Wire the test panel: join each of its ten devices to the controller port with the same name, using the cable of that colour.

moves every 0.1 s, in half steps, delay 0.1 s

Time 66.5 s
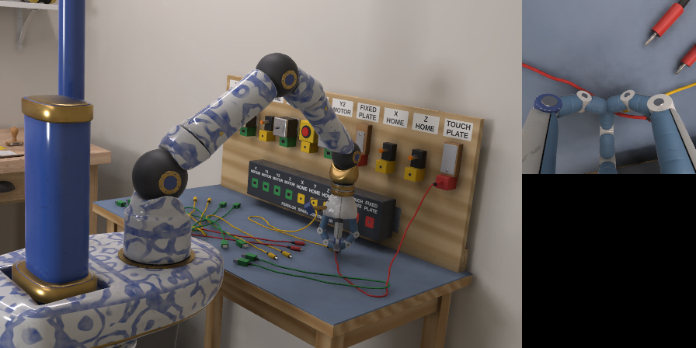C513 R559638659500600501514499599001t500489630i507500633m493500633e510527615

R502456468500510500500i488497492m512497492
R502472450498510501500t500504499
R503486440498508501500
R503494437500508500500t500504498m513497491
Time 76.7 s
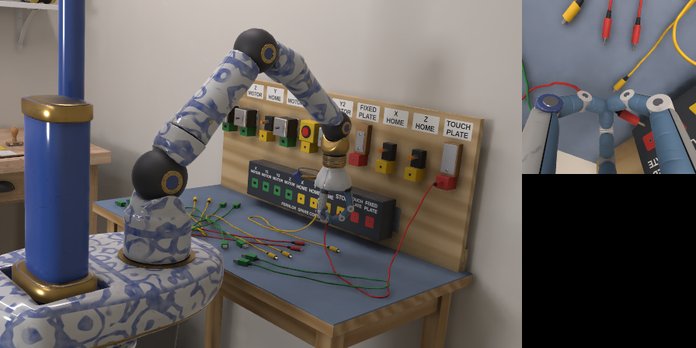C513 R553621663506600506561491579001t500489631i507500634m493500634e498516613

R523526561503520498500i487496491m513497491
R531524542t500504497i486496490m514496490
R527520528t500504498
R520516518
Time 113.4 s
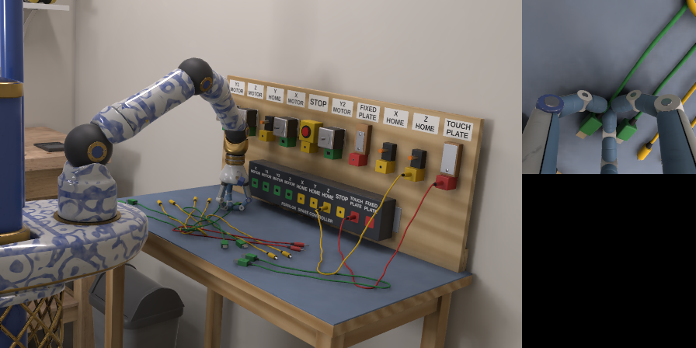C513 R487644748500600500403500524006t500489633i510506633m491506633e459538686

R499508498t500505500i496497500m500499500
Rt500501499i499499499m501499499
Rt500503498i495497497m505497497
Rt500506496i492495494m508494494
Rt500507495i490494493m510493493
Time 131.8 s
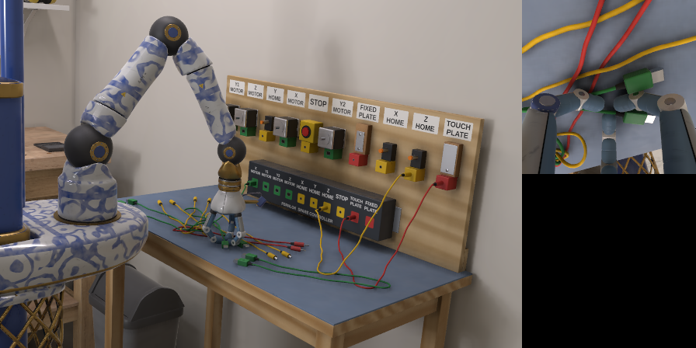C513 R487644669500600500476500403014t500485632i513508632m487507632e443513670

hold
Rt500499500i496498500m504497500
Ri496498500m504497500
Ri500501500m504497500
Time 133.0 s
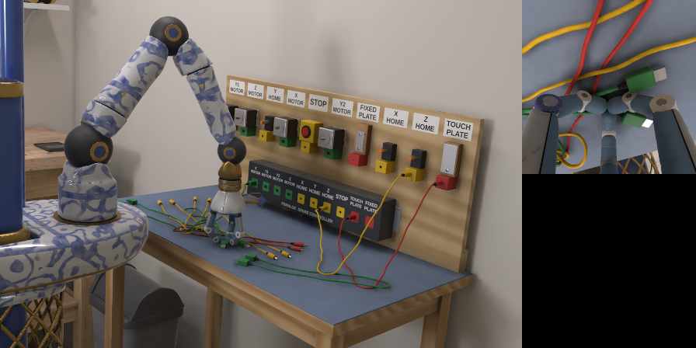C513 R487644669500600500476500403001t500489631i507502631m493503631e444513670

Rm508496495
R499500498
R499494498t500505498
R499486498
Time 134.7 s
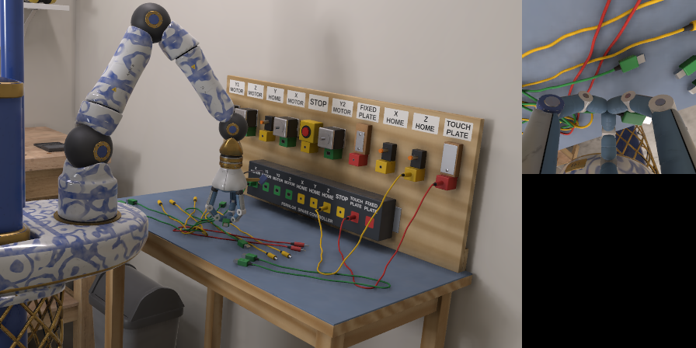C513 R487629669500600500476500403001t500490632i507502632m493504632e433506666

R506484522497468499500
R509478530496456500500
R510474536496450500500
R512468542496444500500i495499497m505498497
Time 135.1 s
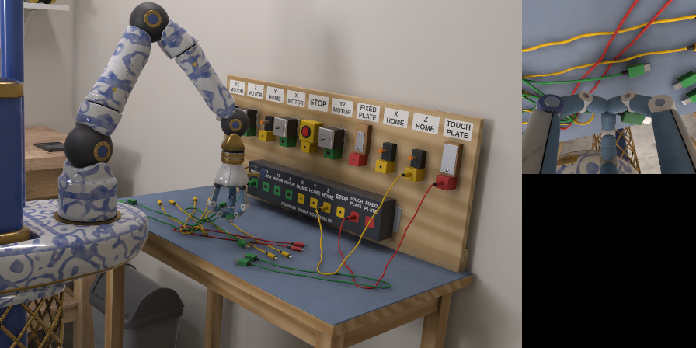C513 R488626673500600498496498400001t500489632i506502632m493503632e432506666

R514464550494438499500t500503498i494499496m506497496
R517458555496434498500t500504497i493498495m507497495
R518454559496430498500t500505497i492498495m508496495
R517454562495428496500i491497494m509496494
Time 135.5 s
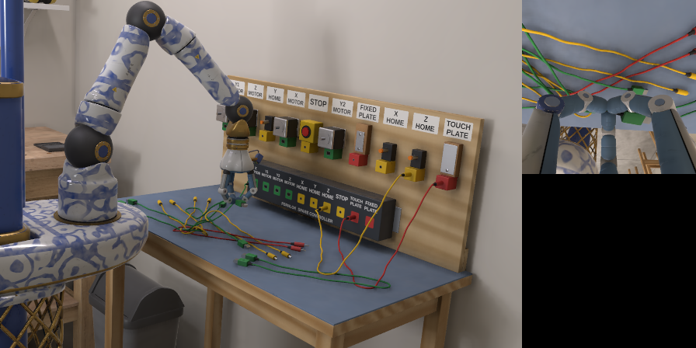C513 R491620681502600495535494406001t500490632i506502632m493503632e429505667

R517454565497426495500t500506496m510495493
R513454567497424495500
R507456569497424495500
R494460570499426494500
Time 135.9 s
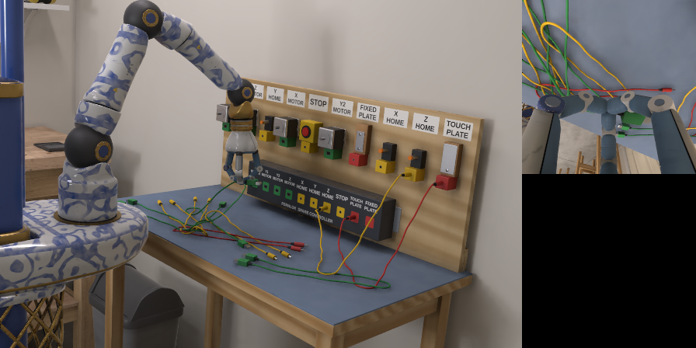C513 R495608697509599495582489444000t500490632i506502632m494503632e428504667

R483466572500428493500
R470472570501428494500
R462480568501430494500
R454486566501434494500
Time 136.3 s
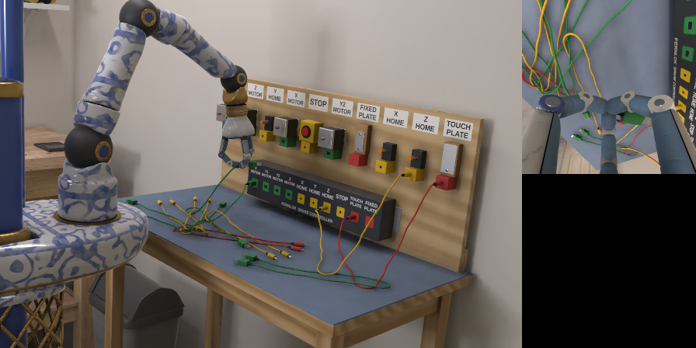C513 R492601712515599501599485496000t500490632i506502632m494503632e425503666

R447488563502440496500
R446490561502446496500i491497494
R446492561502452496500
R446490564503460498500t500504497i492497495m508496495
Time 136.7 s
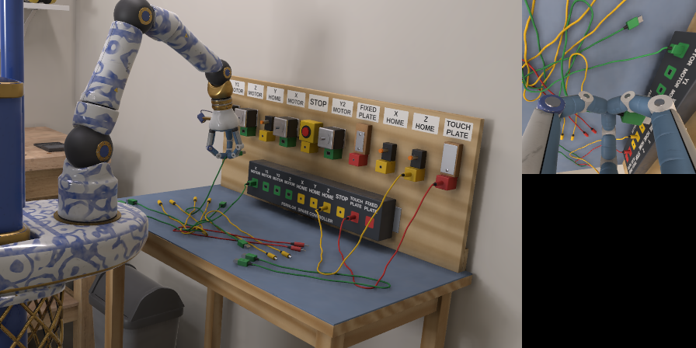C513 R481598726517598509590481540000t500490632i506501632m494503632e422502666

R444484570503470501500t500502499i495499497m505497497
R444476577i495499498m504498498
R445470583500496500500
R459468586m505498497
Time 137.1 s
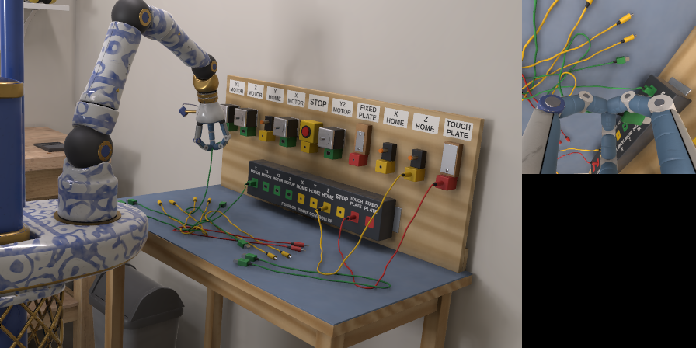C513 R469594742516598514579479558000t500490632i506501632m493503632e420503669

R480472583
R507490569t500503498
R525506555
R530514538i494499496m506497496
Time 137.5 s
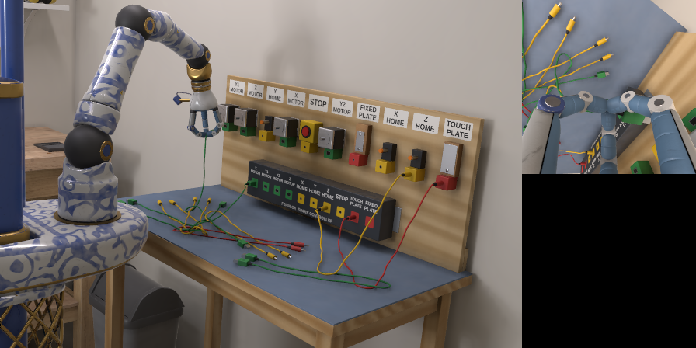C513 R465589759516598513578479559000t500490632i506501632m493503633e421508680

R526512524t500504497i493498495m507496495
R515506512t500503498i494499497m506497496
R505502504i495499497m505498497
R500500500502500499500
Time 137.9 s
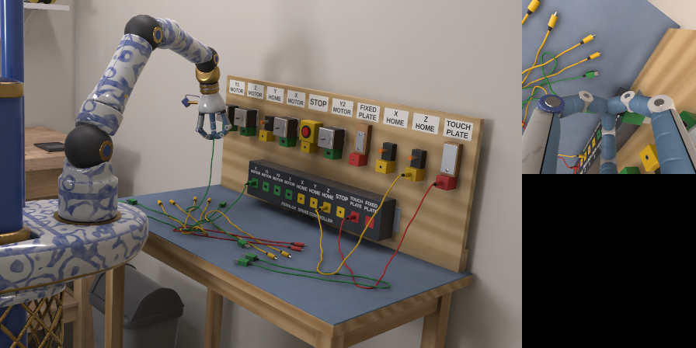C513 R470592765516598513578479558000t500490632i506501632m493503633e425513686

hold
hold
hold
R512500512
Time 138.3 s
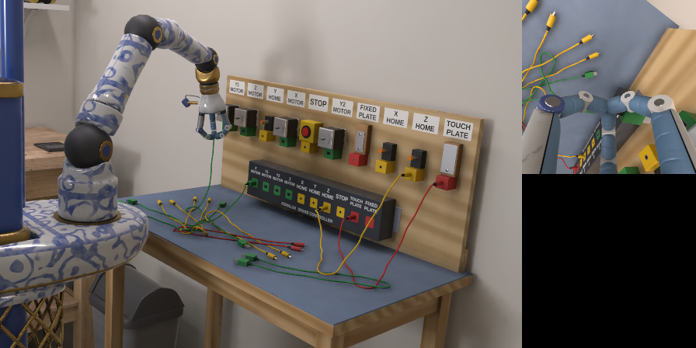C513 R470592765516598514578479558000t500490632i506501632m493503633e425513685

R525500522
R536500532503498501500
R539500532506498501500
R533500527506498501500m506497497
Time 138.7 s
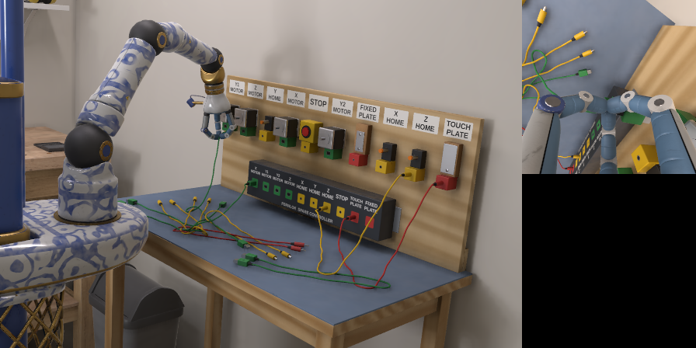C513 R474592769516598515578479559000t500490632i506501632m493503633e428517689

R523500519506498501500m505497497
R512498509
R504498502
R500498500502500499500
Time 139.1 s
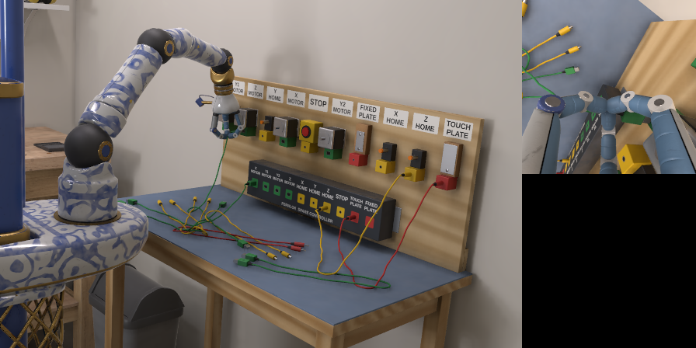C513 R480592774514597518578478559000t500490632i506501632m493503633e432521692

hold
hold
R500500500
hold
R502498503
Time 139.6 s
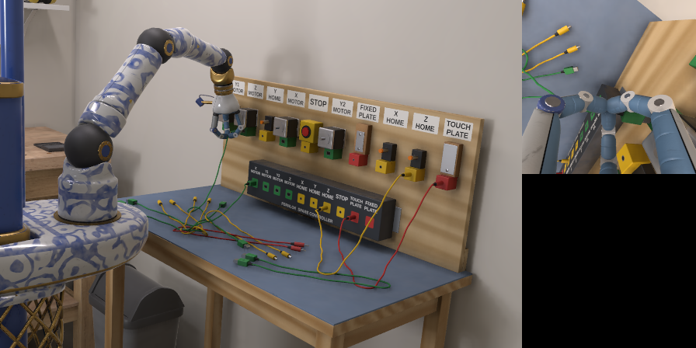C513 R480592774515597519577477559000t500490632i506501632m493503633e432521692

R506498506
R509498506
R507498507
R506500506
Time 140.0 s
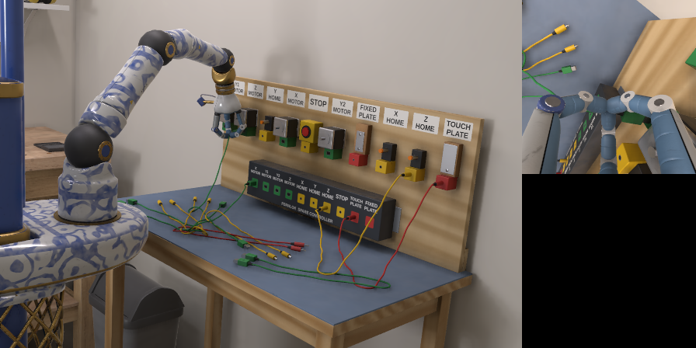C513 R481591775515597519577477559000t500490632i506501632m493503633e432522693

R507502503
R506502501
R506502501
R505500504
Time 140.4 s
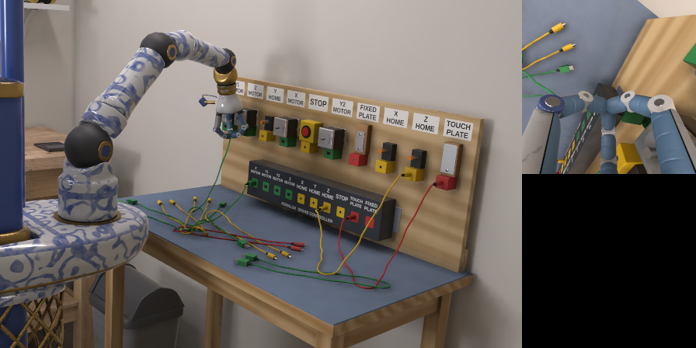C513 R482592776515597519577477559000t500490632i506501632m493503633e433524694

R505500504
R503496505501492494500
R501492506504484491500m506498496
R498490508504480488500i493499497m507498496
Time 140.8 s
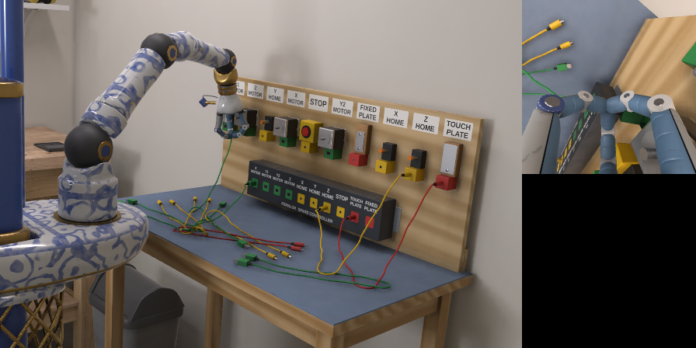C513 R483591777516597520575475562000t500490632i506500632m493502633e434524694

R498490508504480488500t500505497i492499495m508497495
R499490510505480490500
R500492507504480491500t500506496i491498494m509496493
R501494506503486493500t500507496i490498493m510496493
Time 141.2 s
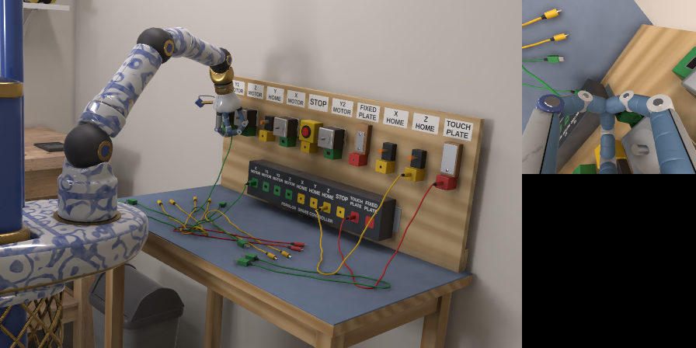C513 R482590778520595525563467571000t500489632i506500632m493502632e432521692

hold
hold
hold
hold
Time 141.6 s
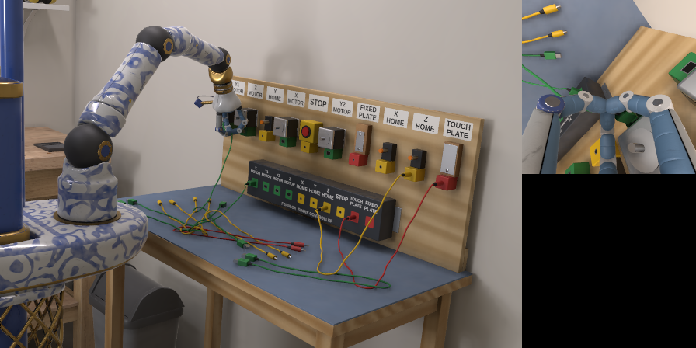C513 R482589778521594527559466573000t500490632i506500632m493502632e431520690

R507500507500514500500t500512491i484494486m517492485
R509500511500526500500t500520484i475489474m525487473
R510502513500520500500t500523479i472487466m528486465
R516500514t500523480m527487467
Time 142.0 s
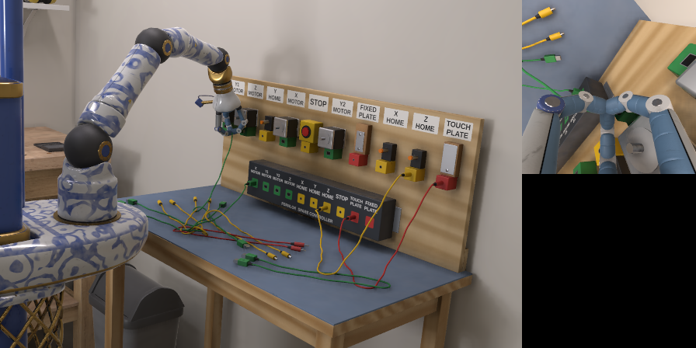C513 R482589779524594524567466566000t500490631i505499631m495500631e431521692

R521504515t500522481i472488467
R525508518
R525506522
R525502525
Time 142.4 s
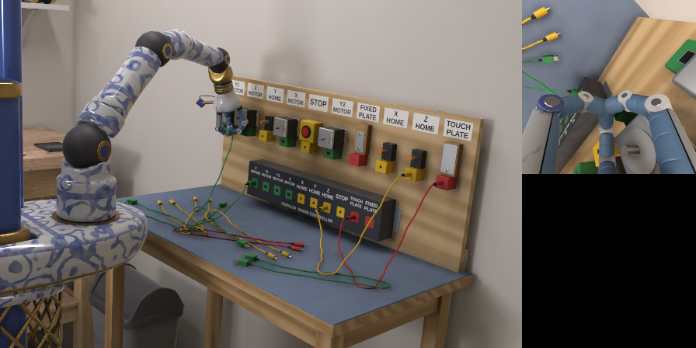C513 R484590780524594524568466565000t500490631i505498631m495499630e431524694

R522496524m527489468
R525492522
R529494520
R530498519
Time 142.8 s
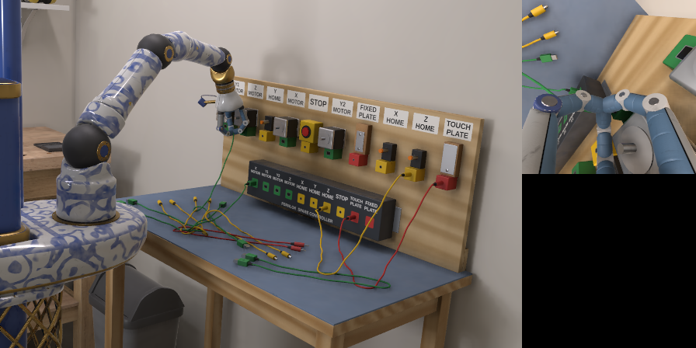C513 R485589781524594524568466565002t500488631i505495631m495496630e432525696

R530502522
R526504524
R517504516
R509502506
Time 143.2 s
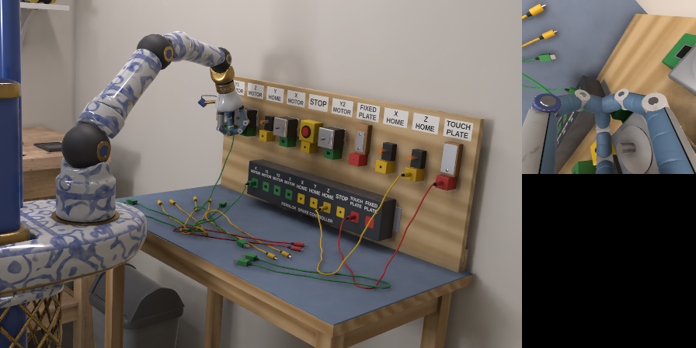C513 R485589781525594524568465565003t500487631i505494630m495495630e432526696

R504500502
R500500500
hold
R504498502
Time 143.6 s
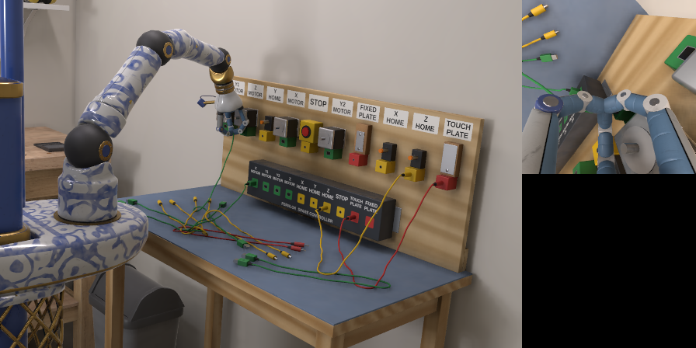C513 R484589780525594524568465565000t500489631i505497631m495498631e431523694

Rt500524480m528489467
hold
Ri472489466
R502498503
R494498494
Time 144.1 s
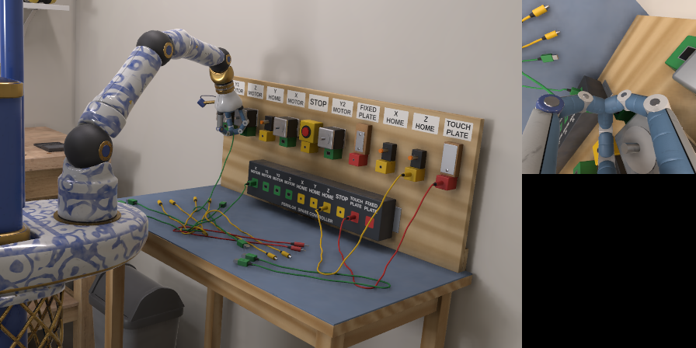C513 R484589780524594524568466565000t500490631i505497631m495498631e431523694

R485498488
R486498490t500523480i471488466
Rt500523479i471487465
R492498495i471486465m529485465
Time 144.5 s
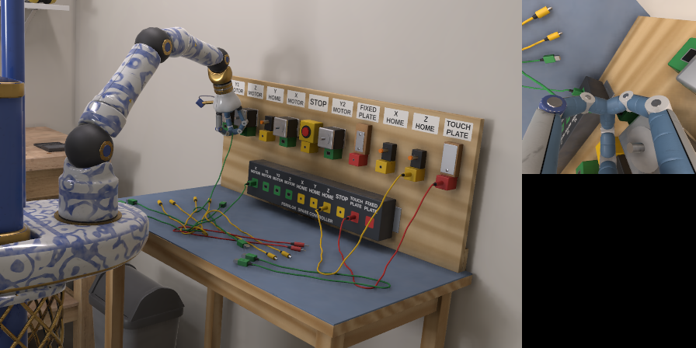C513 R483589779525594524568465565000t500492632i505500632m495501632e430521692

hold
hold
R502498503t500522479i471485464
R510498513
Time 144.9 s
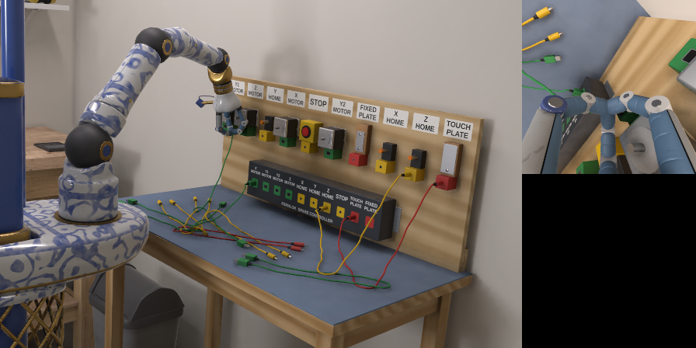C513 R483589779524594524568466565000t500493632i505501632m495501632e430521692

R514498515
R518498517
R517500516
R513500513
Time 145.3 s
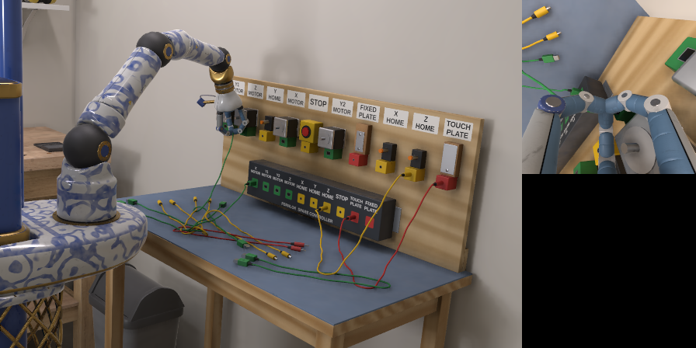C513 R484589780524594524568466565000t500490632i505498631m495498631e431524695

R506500506
R499500498
R499500498
R500500500
